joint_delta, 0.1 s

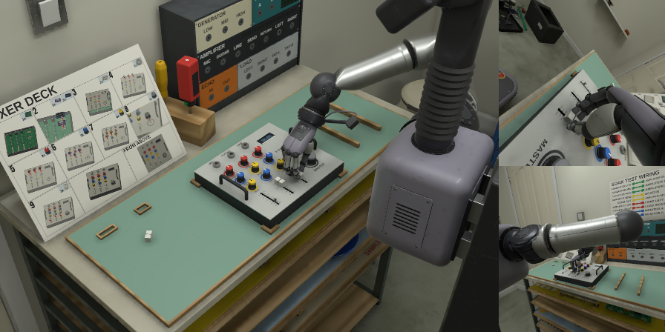R joints 123 78 42 127 -66 -44 -48, 364 -144 68, 1 2 -100, 18 98 2, 10, tips 13 26 105, 20 49 105, 5 49 106, -8 36 47. Torso joints 729. Base. Camera -123 820 970, 42 -65 -64, -84 -54 0

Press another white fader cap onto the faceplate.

R545518521511519446523506t500497500i501503500m500504500r500500500 B500500500
